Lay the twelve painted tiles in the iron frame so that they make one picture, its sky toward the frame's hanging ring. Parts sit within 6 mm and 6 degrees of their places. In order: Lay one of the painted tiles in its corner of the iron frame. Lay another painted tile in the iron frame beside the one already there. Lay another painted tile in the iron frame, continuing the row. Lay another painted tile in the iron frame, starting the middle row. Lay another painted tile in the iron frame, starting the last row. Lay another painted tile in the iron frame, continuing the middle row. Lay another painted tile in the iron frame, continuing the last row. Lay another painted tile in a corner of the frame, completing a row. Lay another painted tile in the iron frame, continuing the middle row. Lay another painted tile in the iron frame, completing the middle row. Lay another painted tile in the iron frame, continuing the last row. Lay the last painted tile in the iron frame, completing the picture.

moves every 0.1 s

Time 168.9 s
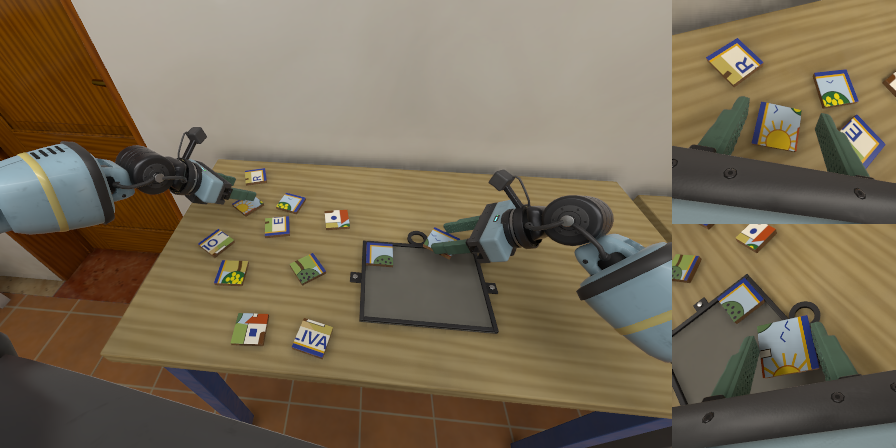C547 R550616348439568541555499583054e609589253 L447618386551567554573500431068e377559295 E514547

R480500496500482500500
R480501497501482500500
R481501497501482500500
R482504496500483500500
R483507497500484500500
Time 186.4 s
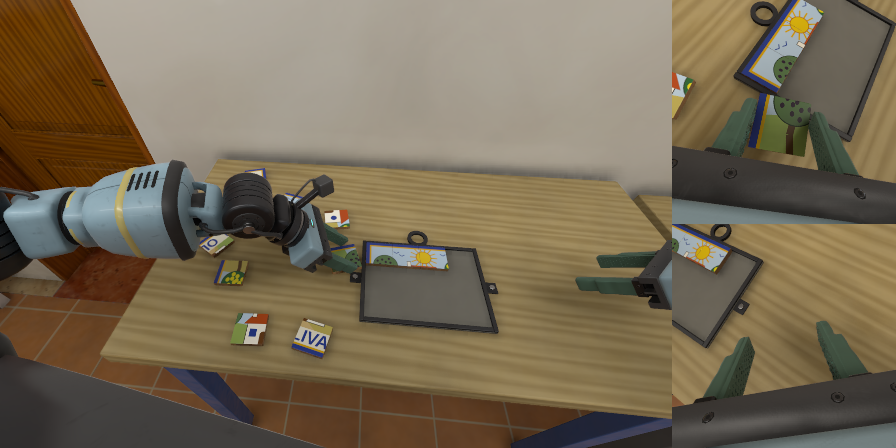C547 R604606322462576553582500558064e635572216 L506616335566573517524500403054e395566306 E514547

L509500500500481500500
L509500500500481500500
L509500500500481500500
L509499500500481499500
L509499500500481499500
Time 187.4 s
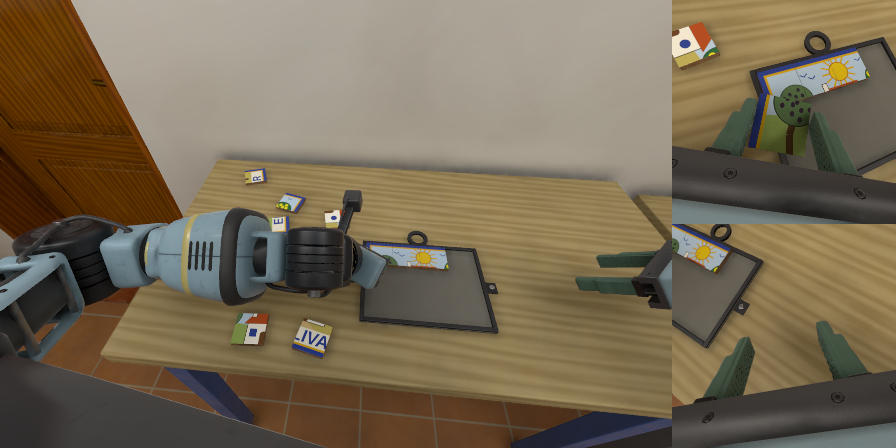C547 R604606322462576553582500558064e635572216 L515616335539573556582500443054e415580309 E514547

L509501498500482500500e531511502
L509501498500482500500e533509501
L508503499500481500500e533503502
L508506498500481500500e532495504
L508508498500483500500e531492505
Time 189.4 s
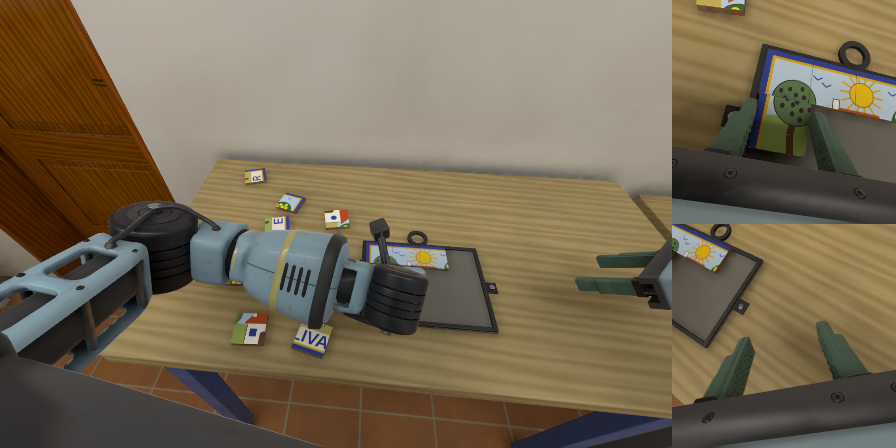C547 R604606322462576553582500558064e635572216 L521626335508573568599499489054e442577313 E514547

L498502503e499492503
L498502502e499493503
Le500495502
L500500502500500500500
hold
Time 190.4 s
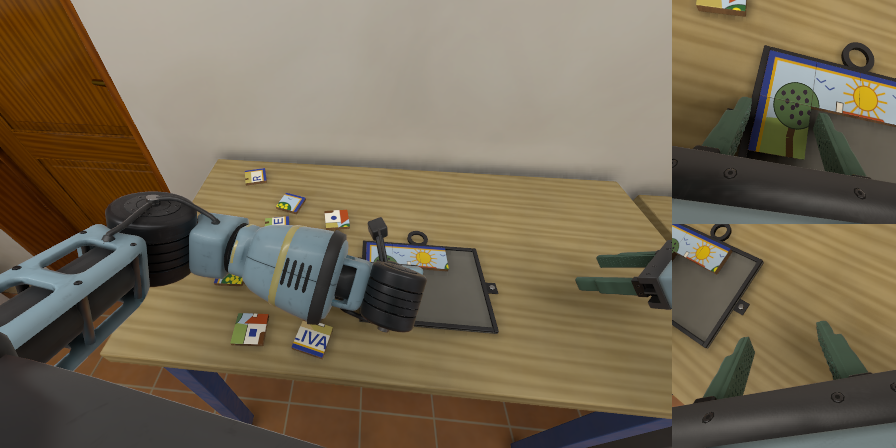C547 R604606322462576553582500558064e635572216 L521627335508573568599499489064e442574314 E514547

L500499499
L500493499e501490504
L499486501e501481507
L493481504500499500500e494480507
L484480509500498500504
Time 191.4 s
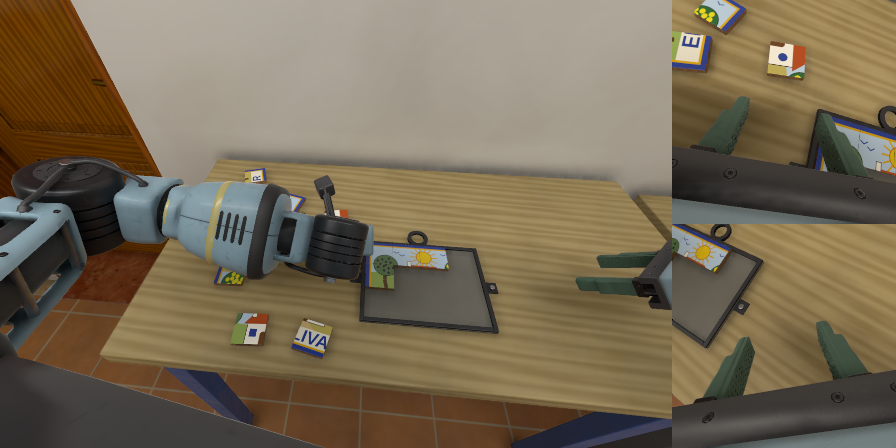C547 R604606321462576553582500558064e635572216 L498615349501572569600499499068e423563317 E514547

L453500527501494500500e462493493
L453503527501494500500e465495492
L454506526502494501500e468497491
L457508525502495501500e472499490
R500499500 L461508523501495500500e476499490
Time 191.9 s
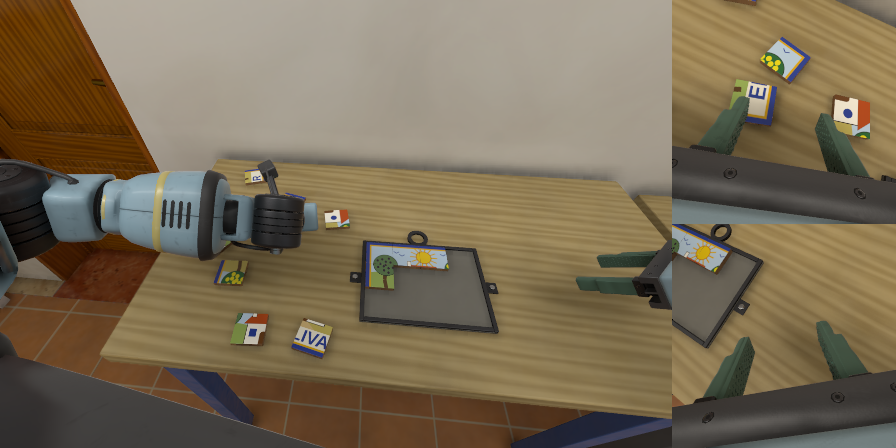C547 R604606322462576553582500558064e635572216 L474618363494570571600500509068e404561312 E514547

L469509517500496500500e482500492
L479507512501497500500
L490504506
L496501502
hold
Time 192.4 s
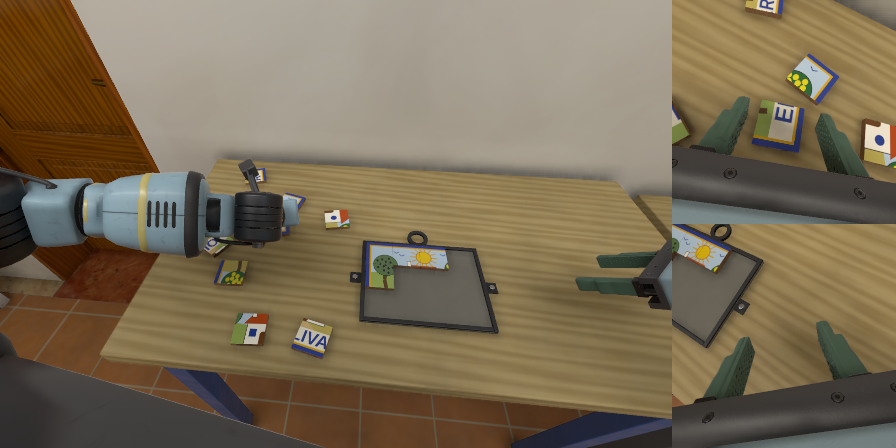C547 R604606321462576553582500558064e635572216 L466620368491570571599500513068e399561310 E514547

hold
L501505501
L501511502
L501513502499501500500
L501512502
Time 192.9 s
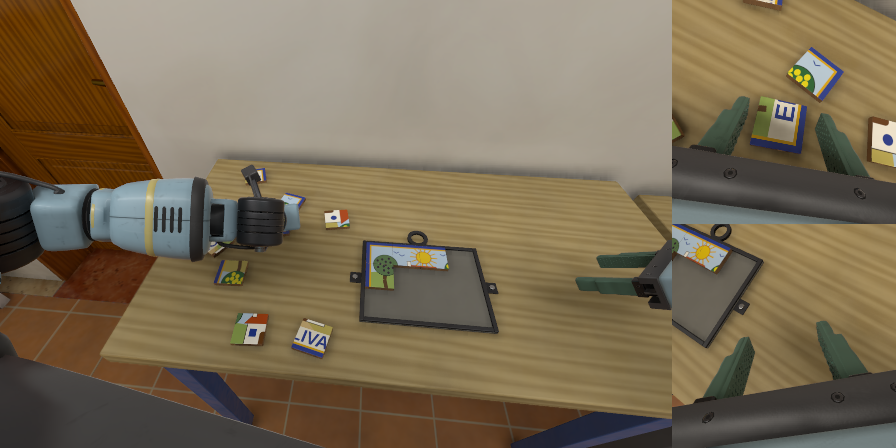C547 R604606321462576553582500558064e635572216 L466625369492570571599500512068e399563309 E514547

L500511501
L500510500
L500506500
L500503500
hold
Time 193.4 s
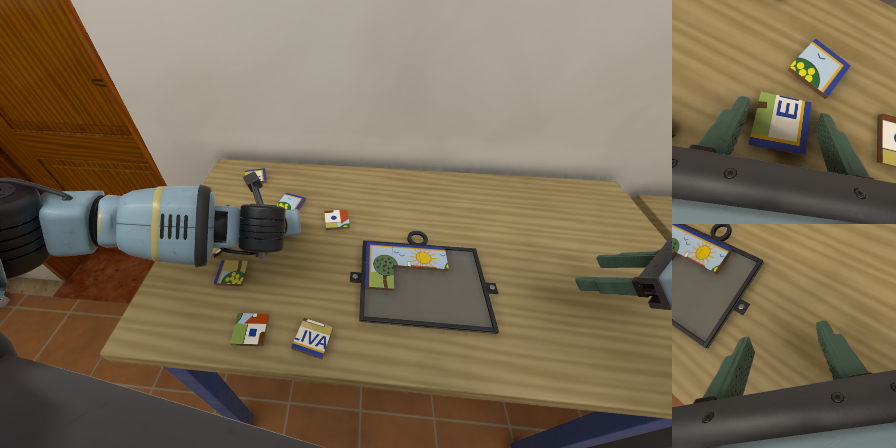C547 R604606321462576553582500558064e635572216 L466628369492570571599500512068e400565309 E514547

L500501500
hold
hold
L500500500500500501480
hold
L500500500500500500500
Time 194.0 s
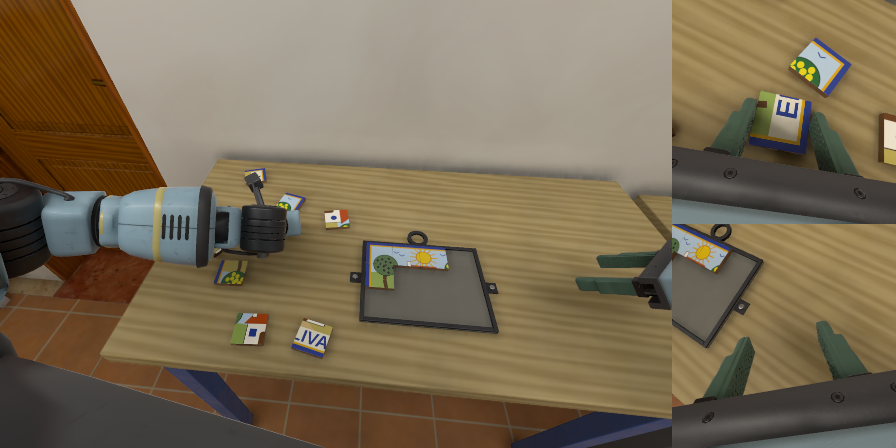C547 R604606321462576553582500558064e635572216 L466629369491570571599500512054e400565309 E514547

hold
L500498500
L500493500500500500491
L501486500
L504481497498503500500e496487501
L508480494497506499500e494485501
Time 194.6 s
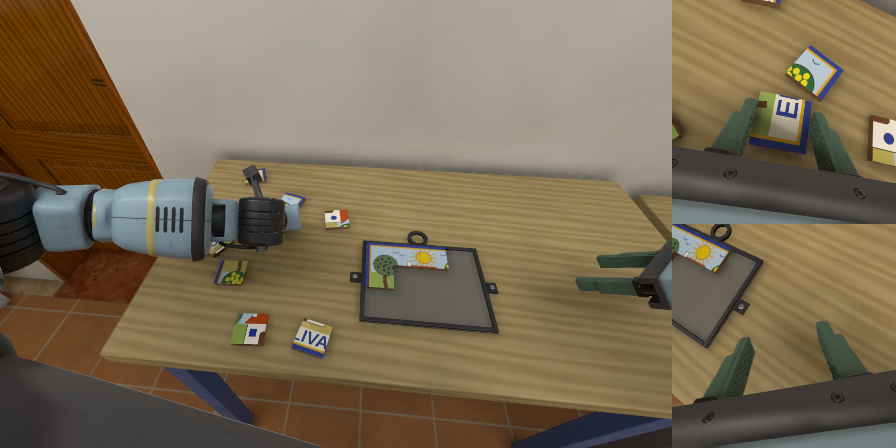C547 R604606322462576553582500558064e635572216 L467624368493571570600500510054e399562310 E514547

L512481491495510499500
L515485487493514500500
L518487486493516501500
L519493485492517501500
L520497484492517501500
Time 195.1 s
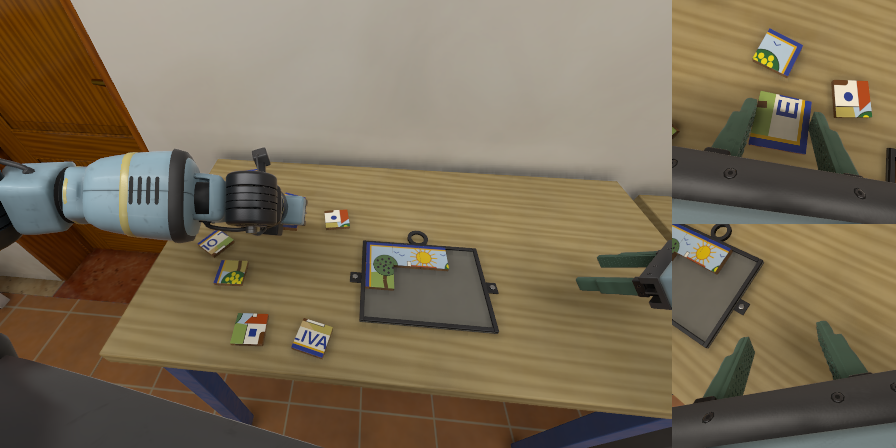C547 R604606321462576553582500558064e635572216 L475616361509579561599501484054e397556309 E514547

L520499484493517501500
L520500483494518501500e503493502
L520500483495518502500e505492503
L520500483496518502500e505494503
L520501483496517502500
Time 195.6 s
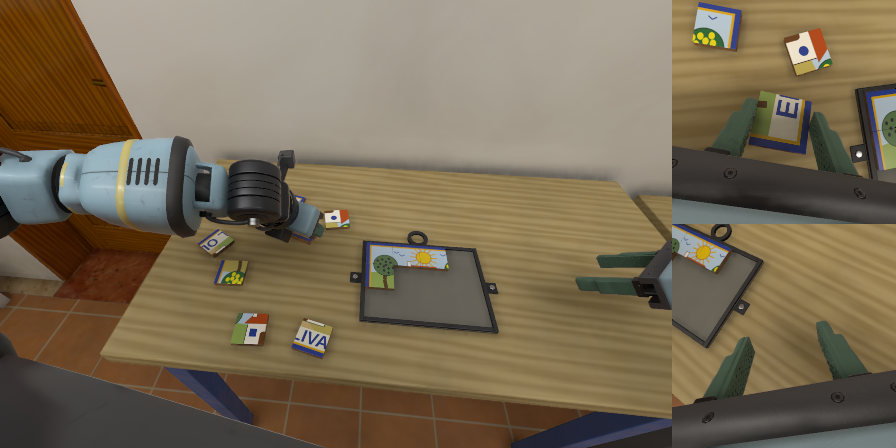C547 R604606322462576553582500558064e635572216 L486616352524585546588500453054e398553311 E514547

L520501483497517502500
L519500483498518501500
L519500482499518500500
L520500482500517500500
L520500482500517500500
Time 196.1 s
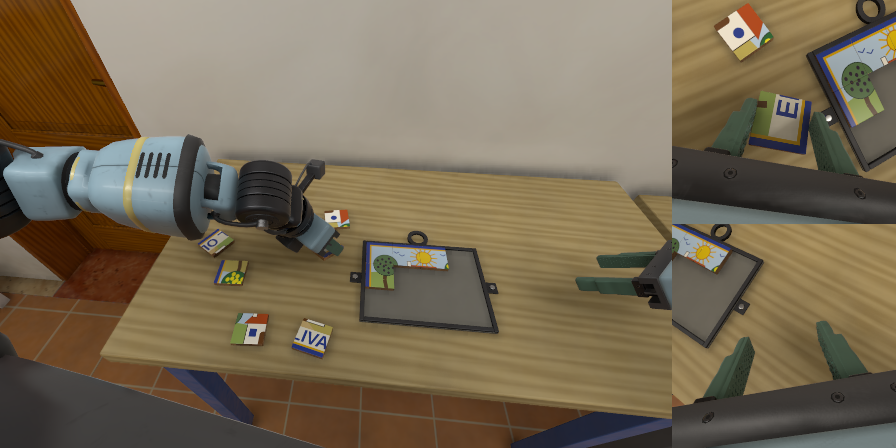C547 R604606321462576553582500558064e635572216 L496616343536587534568500427054e402552312 E514547

L519500483501517499500e506497503
L519500483501518498500e504497502
L519499482502518497500e504500501
L519499482502517496500e503502501
L518501482502517495500e503503501
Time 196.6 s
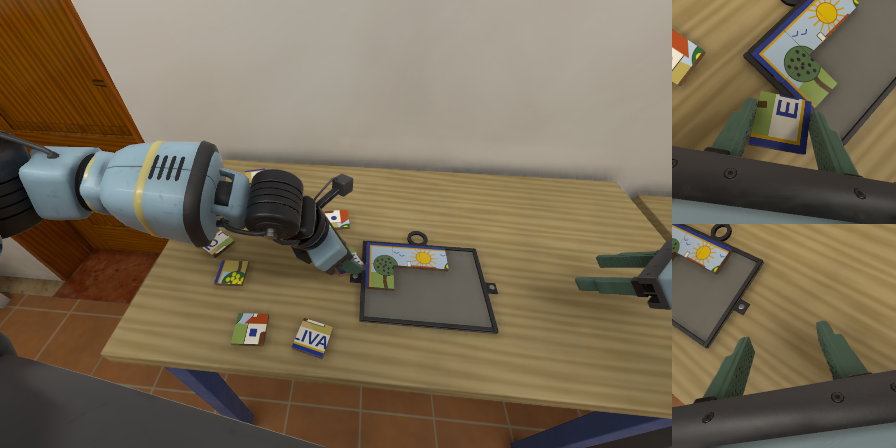C547 R604606322462576553582500558064e635572216 L507616333549584522541500409054e405552314 E514547

L518501482502518494500
L519500482502518493500
L518503482501517493500
L518505483501517493500
L517507484501516492500
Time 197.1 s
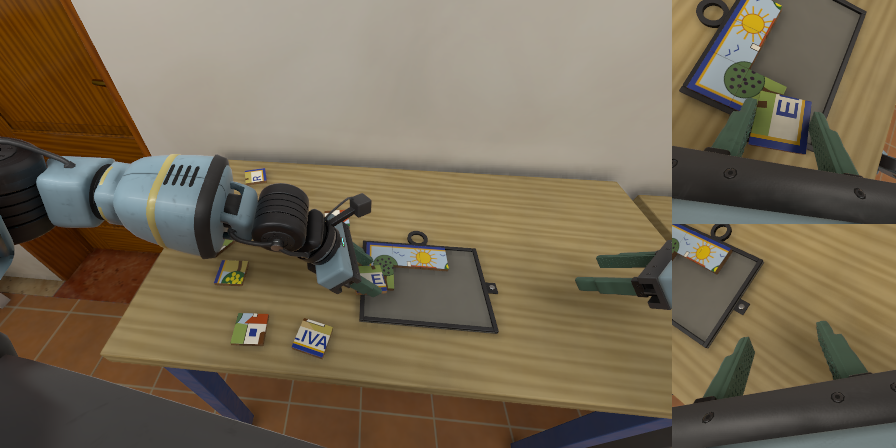C547 R604606322462576553582500558064e635572216 L517617323564577505509500400054e407555314 E514547

L515509485500515493500
L511509488500512495500
L508507492500508496500e506504501
L504504496500504497500
hold
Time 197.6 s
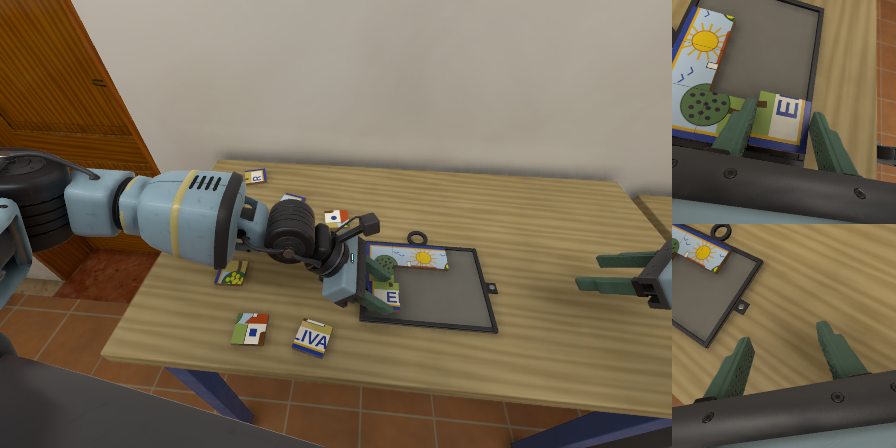C547 R604606322462576553582500558064e635572216 L522621318571570493490500400054e410559314 E514547

hold
hold
L499503500499501501500
L499507500
L499508500
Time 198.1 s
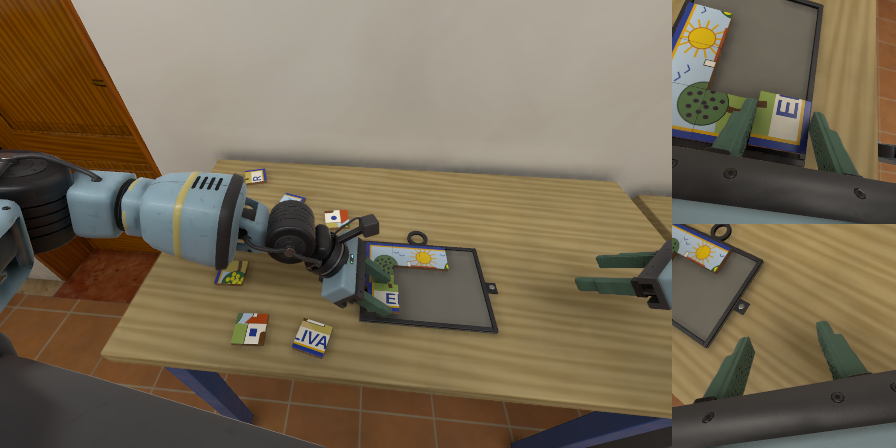C547 R604607322462576553582500558064e635572216 L522623318570571491489499401054e410560314 E514547

L499507500
L499506501
L499505502
L498503502502500499500
L498502500505500499500
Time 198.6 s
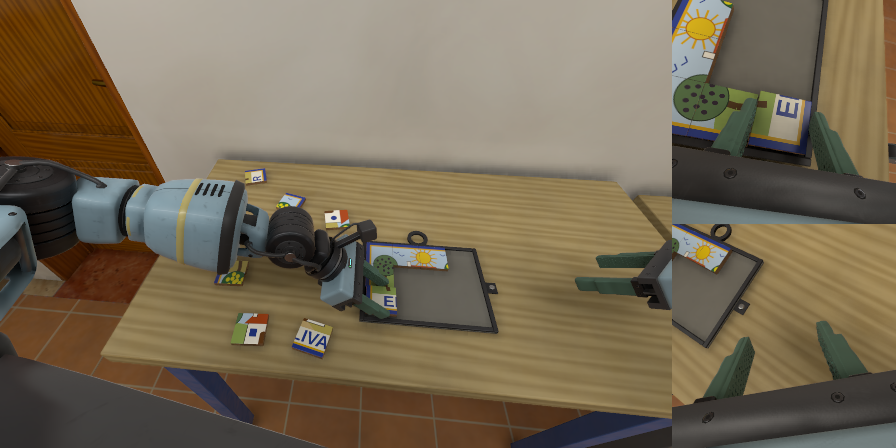C547 R604607322462576553582500558064e635572216 L521626318571570492489500401054e409562314 E514547

L498501499505500500500
L498501500504500500500
hold
hold
hold
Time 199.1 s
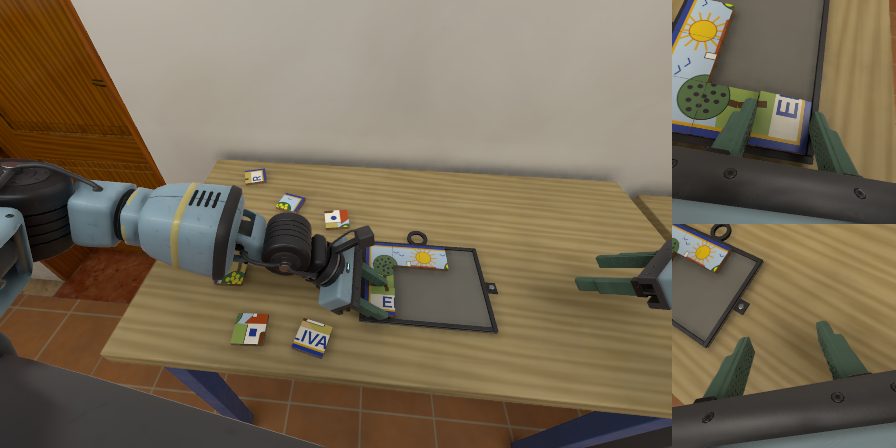C547 R604607322462576553582500558064e635572216 L521626318571570496489506401054e409562314 E514547

L499500500500500500510
hold
hold
hold
L500499500
L500493500
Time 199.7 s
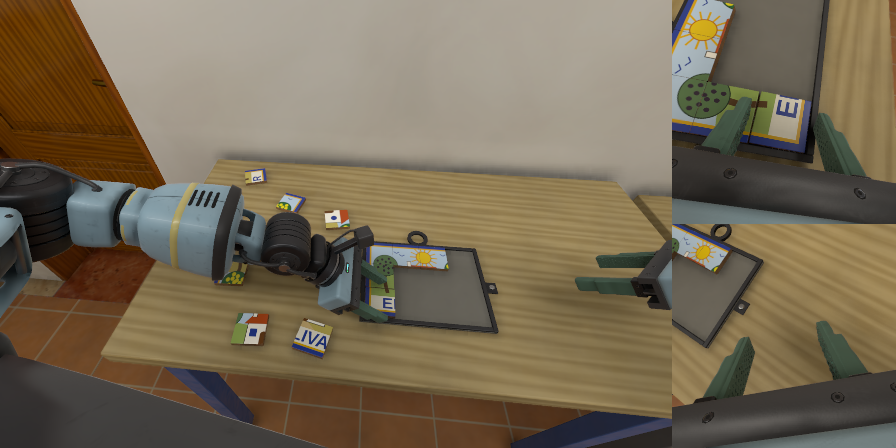C547 R604607322462576553582500558064e635572216 L520626318571570496489506401064e408562314 E514547

L498486500
L492482498e491486500
L483480496499500501504
L472483494499499502500
L462487493499499502500
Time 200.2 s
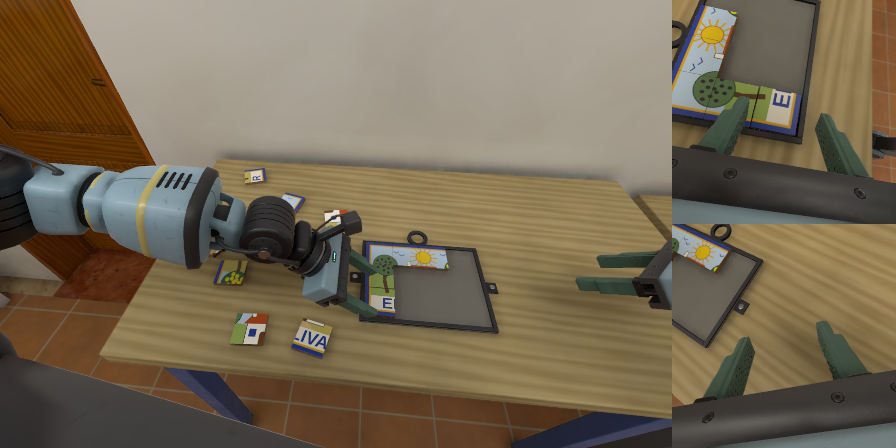C547 R604606321462576553582500558064e635572216 L513617317570571496490505401068e401555312 E514547

L455494491499499502500
L452499490499498502500
L452501490498498502500e460492472
L452502490498499503500
L451503490499499503500
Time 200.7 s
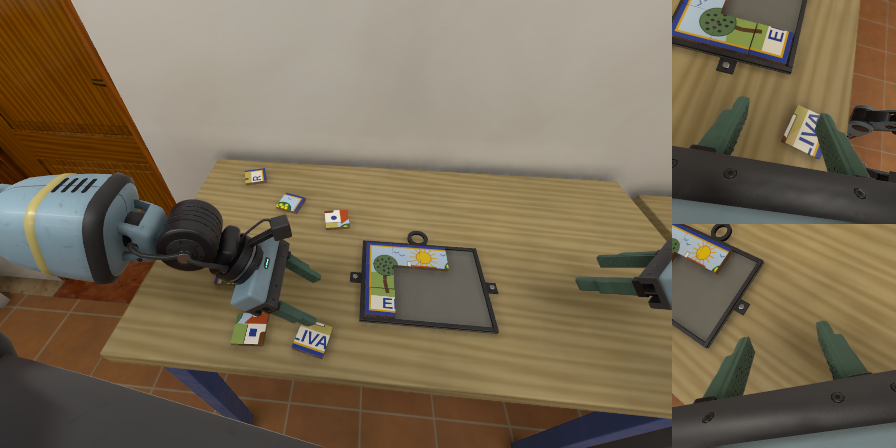C547 R604606322462576553582500558064e635572216 L488616312567574497493502400068e379551298 E514547

L451507490499498503500
L454509490498498502500
L459509491498499502500
L468509494499499502500
L478508496
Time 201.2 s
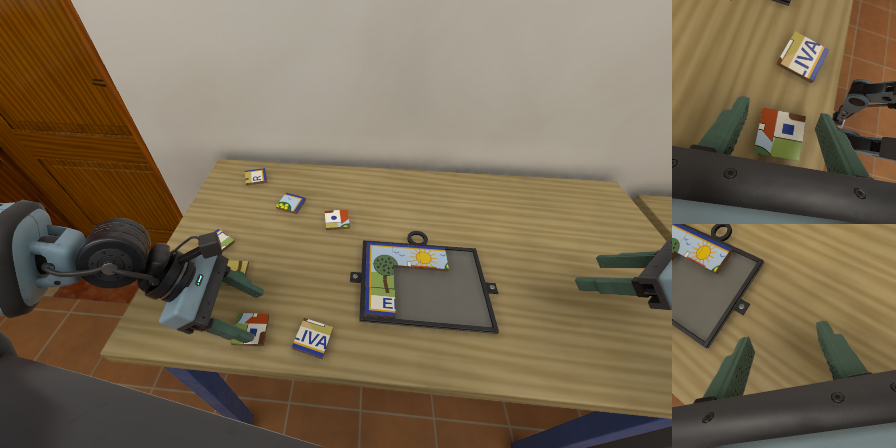C547 R604606322462576553582500558064e635572216 L465620307565576497496500400068e363551279 E514547

L488505498
hold
hold
hold
L503504500
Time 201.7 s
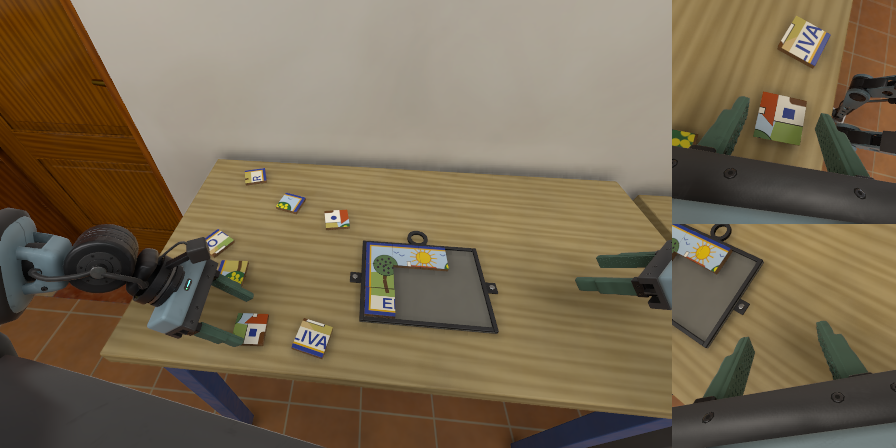C547 R604606322462576553582500558064e635572216 L462621307564576497496500400068e362550276 E514547

L505509499
L505511499
L505511500500500501500
L503510500
L501508500
